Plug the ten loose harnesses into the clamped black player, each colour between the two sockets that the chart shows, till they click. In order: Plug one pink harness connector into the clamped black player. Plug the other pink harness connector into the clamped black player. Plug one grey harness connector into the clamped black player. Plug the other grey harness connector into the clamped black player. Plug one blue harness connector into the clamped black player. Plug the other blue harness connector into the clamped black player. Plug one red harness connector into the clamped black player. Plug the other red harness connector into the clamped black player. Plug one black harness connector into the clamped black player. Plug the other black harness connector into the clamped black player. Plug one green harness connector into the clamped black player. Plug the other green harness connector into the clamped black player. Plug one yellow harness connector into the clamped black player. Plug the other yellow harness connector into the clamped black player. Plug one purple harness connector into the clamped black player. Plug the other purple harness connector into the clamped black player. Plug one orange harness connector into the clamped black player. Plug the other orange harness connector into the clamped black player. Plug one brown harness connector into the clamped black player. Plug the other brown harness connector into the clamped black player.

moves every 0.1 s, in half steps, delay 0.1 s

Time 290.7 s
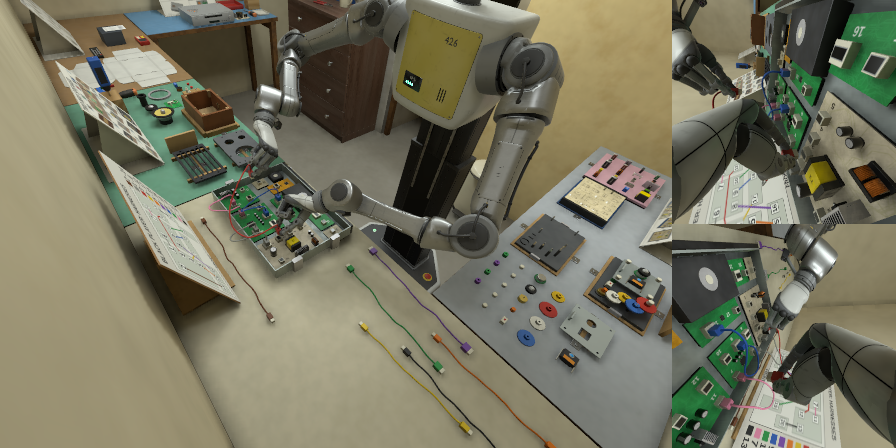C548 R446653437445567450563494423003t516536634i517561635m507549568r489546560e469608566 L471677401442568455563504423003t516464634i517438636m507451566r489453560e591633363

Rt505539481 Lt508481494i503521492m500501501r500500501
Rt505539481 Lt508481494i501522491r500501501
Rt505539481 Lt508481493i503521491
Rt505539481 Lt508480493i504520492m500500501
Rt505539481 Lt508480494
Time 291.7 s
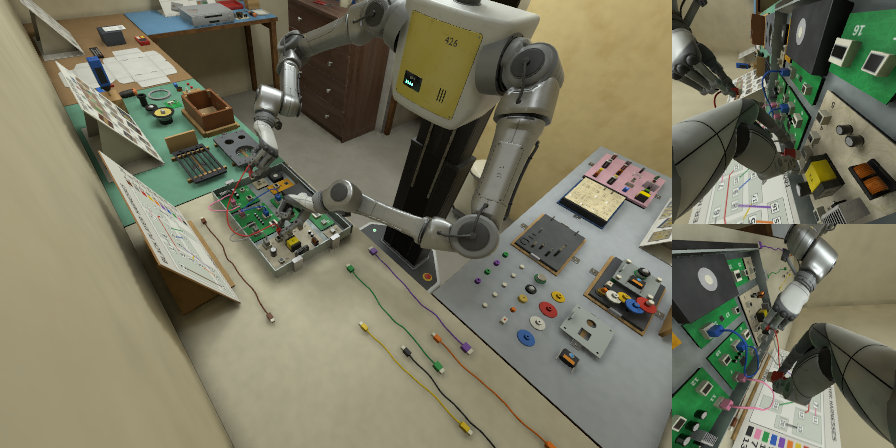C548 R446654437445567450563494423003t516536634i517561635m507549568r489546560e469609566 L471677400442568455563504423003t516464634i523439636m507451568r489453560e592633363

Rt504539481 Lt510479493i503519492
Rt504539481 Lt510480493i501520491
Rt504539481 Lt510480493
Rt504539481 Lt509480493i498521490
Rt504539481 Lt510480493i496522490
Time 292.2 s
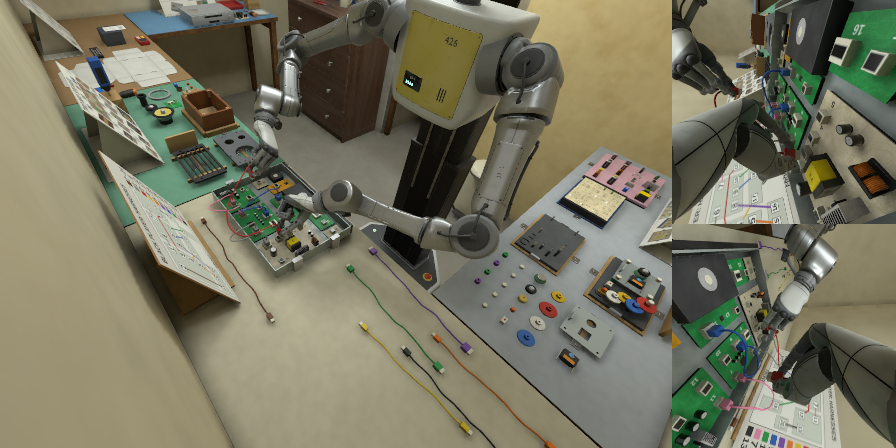C548 R446653437445567450563494423003t516536634i517561635m507549568r489546560e469609566 L471677400442568455563504423002t516464634i526440636m507451568r489453560e592633363

Rt504539481 Lt510480493
Rt504539481 Lt510480493i498521491
Rt504539481 Lt510479493i503518493
Rt504539481 Lt510479493
Rt504539481 Lt510479493
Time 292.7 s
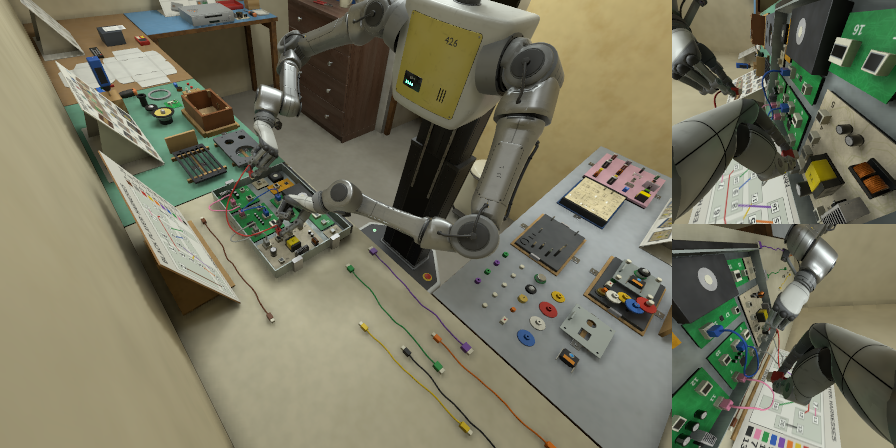C548 R446653437445567450563494423003t516536634i517561635m507549568r489546560e469609566 L471677400442568455563504423004t516465634i517439636m507451568r489453560e591633363

Rt504539481 L504498498504498504500t510480493
Rt504539481 L504500498509494511500t510480493
Rt504539481 L504500498512492514500t510480493
Rt504539481 L504500498512494514500t510476491i505523490
Rt504539481 L503500497508496510500t510476491i505524490
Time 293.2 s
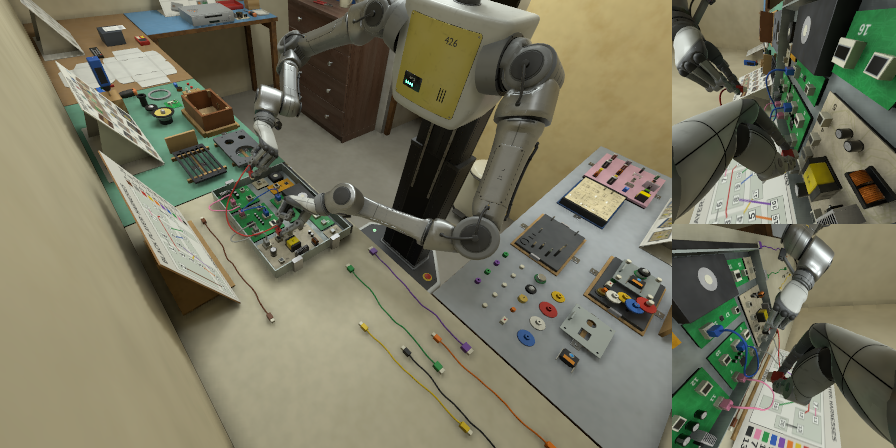C548 R446653437445567450563494423003t516536634i517561635m507549568r489546560e469609566 L471677400439567457566512425003t516464634i517438636m507451568r489453560e596638367

Rt504539481 Lt510480493i504520492
Rt504539481 Lt509480493
Rt504539481i508462477 Lt509480493
Rt504539481 Lt509481494
Rt504539481 Lt509481494
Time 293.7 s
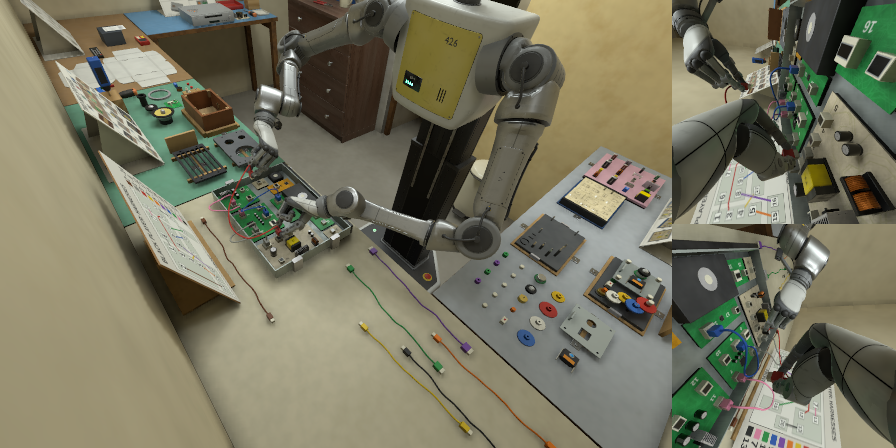C548 R446654437445567450563494423003t516536634i517561635m507549568r489546560e469609565 L471677400437566458566517427003t516464634i519438636m507451568r489453560e598641370

Rt505539481 Lt509481494i501521491
Rt505539481 L501502501494508495500t510480493
Rt505539481 L501506501485518489500t510480493i504519492
Rt505539481 L501506499487516491500t510478493i504521492
Rt505539481 L504508498494506495500t510474490i505525489
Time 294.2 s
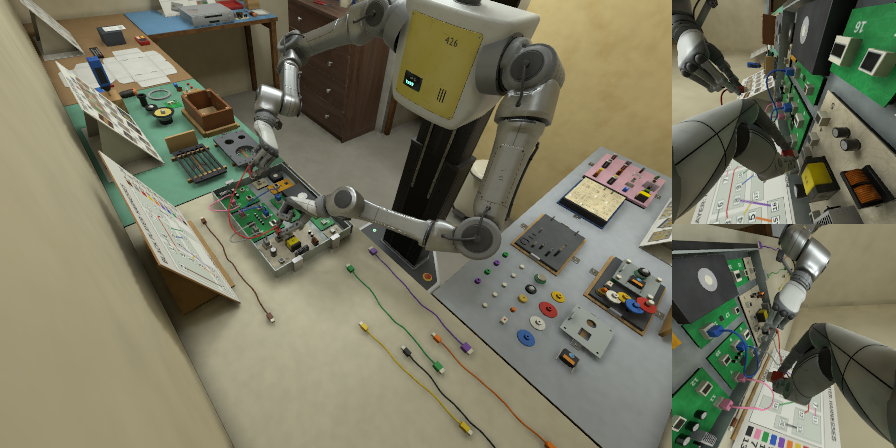C548 R446653437445567450563494423003t516536634i518561635m507549568r489546560e469609565 L471678400437566459562511422004t516465634i517438636m507451568r489453560e595636366

Rt505539481 L504508501t510474490i504526488
R504496501t505539481 L504506501t509481494i503521492
Rt505539481 L503506500t509481494
Rt505539481 L501508499t509481494i503520492
Rt505539481 L501510499t509479493i504522491
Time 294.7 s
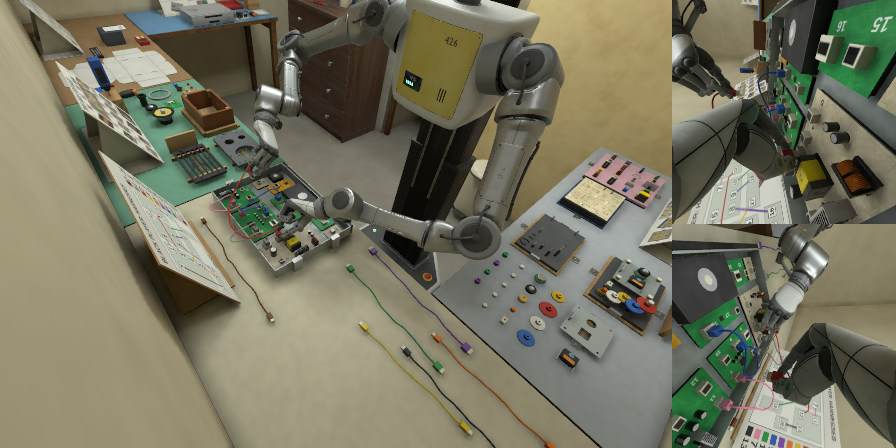C548 R446653437445567450563494423003t516536634i518561635m507549568r489546560e469609566 L471680400438566459560507421003t516464634i517438636m507451568r489453560e594635364

Rt505539481 L500512497t510475490i505526488
Rt505539481 L500512497501500499500t510470488i506530486
Rt505539481 Lt510467486i507533483
Rt505539481 Lt510463483i508536480
Rt505539481 Lt511460480i509539477
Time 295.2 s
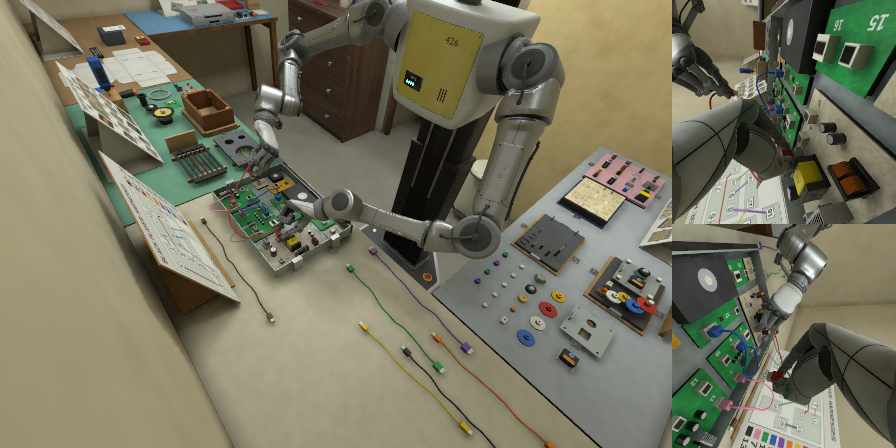C548 R446653437445567450563494423003t516536634i518561635m507549568r489546560e469609565 L471681400438567459560507420003t516464634i517439636m507451568r489453560e594635365

Rt505539481 Lt511460480
Rt505539481 L500512497t510460480
Rt505539481 L498516496t510461480i509539476
Rt505539481 L497518494t510461480
Rt505539481 L497518492t510460480
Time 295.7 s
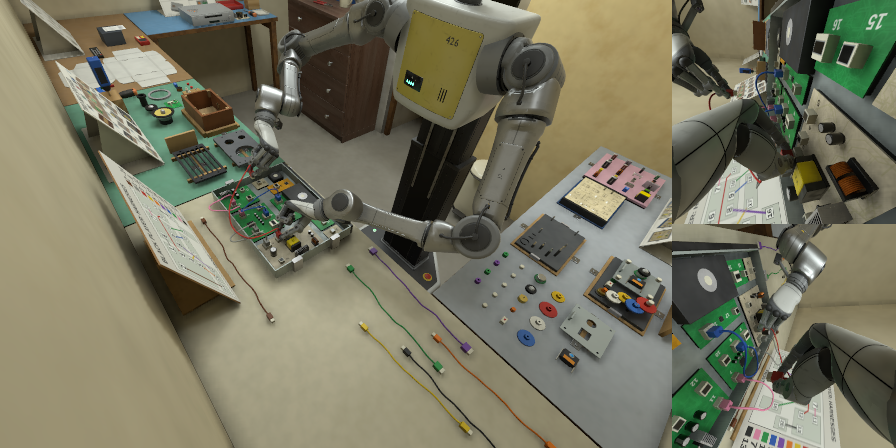C548 R447653437445567450563494423003t516536634i518561635m507549568r489546560e469609565 L470682400438566459560507420002t516463634i517439636m507451568r489453560e594635365

Rt505539481 L500516494t505460480
Rt505539481 L501516496t505460480
Rt505539481 Lt505460480
Rt505539481 Lt505460480
Rt505539481 Lt505460480
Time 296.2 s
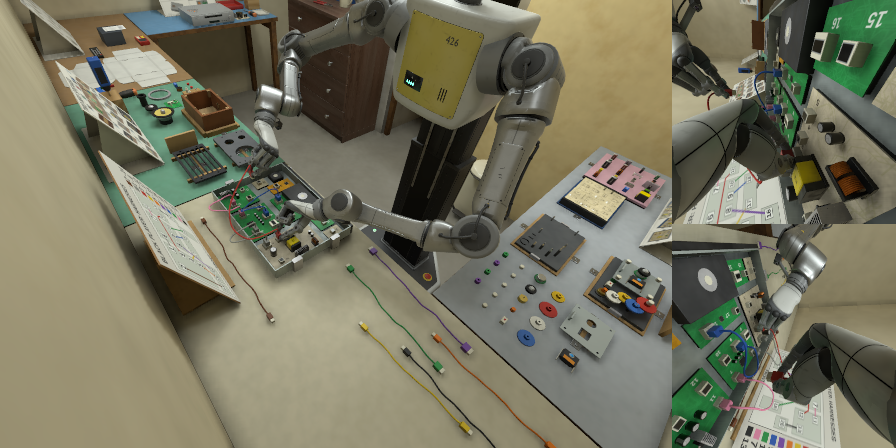C548 R446653437445567450563494423003t516536634i518561635m507549568r489546560e469609565 L470682400438567459560506420002t516464634i517439635m507451568r489453560e593635365

Rt505539481 Lt505460480
Rt505539481 Lt505461481i508538478
Rt505539481 L503508497t503468486i506531484
Rt505539481 L501500499t502476491i504524489m500500499r500499499
Rt505539481 L501498499t502484495i503517494
Rt505539481 L503498500t501488496i501513495
